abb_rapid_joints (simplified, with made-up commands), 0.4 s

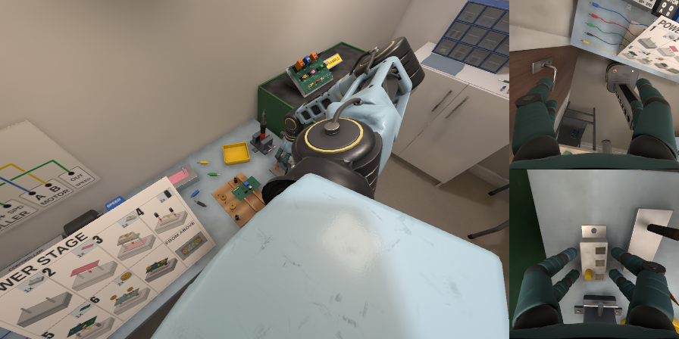R joints 68 99 -122 91 94 -37 -87, 222 -579 825, 0 -1 -100, 25 97 -1, 46, tips 19 -31 131, 19 31 131, -19 31 131, -19 -31 131. L joints 158 70 -137 96 -68 107 -69, 412 409 1269, 0 0 -100, 0 -100 0, 112, tips 19 66 131, 19 -66 131, -19 -66 131, -19 66 131. Torso joints 806. Base. Head -60 56. Camera 88 -62 1494, 28 -49 -83, -86 -50 0
T_ROB_R: MoveAbsJ [68.3,99.1,-121.7,90.6,93.7,-36.8,-86.7], v10, fine, tool0;
T_ROB_R: g_MoveTo 45.7;
T_ROB_R: Set_thumb [18.6,-30.8,131.1];
T_ROB_R: Set_index [18.6,31.1,131.3];
T_ROB_R: Set_middle [-18.6,30.7,131.4];
T_ROB_R: Set_ring [-18.6,-30.8,131.3];
T_ROB_L: MoveAbsJ [158.0,69.8,-136.6,96.1,-68.3,106.9,-69.4], v10, fine, tool0;
T_ROB_L: g_MoveTo 111.7;
T_ROB_L: Set_thumb [18.6,66.1,131.0];
T_ROB_L: Set_index [18.6,-66.1,131.0];
T_ROB_L: Set_middle [-18.6,-66.1,131.0];
T_ROB_L: Set_ring [-18.6,66.1,131.0];
Set_torso [806.1];
Set_base [0.0,0.0,0.0];
Set_head [-59.9,55.8];

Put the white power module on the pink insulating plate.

T_ROB_R: MoveAbsJ [68.0,98.2,-122.5,89.7,94.7,-35.6,-86.8], v20, fine, tool0;
T_ROB_R: g_MoveTo 39.0;
T_ROB_R: Set_thumb [18.6,-24.8,131.1];
T_ROB_R: Set_index [18.6,25.1,131.3];
T_ROB_R: Set_middle [-18.6,24.7,131.4];
T_ROB_R: Set_ring [-18.6,-24.8,131.3];
Set_base [0.0,-0.1,0.0];
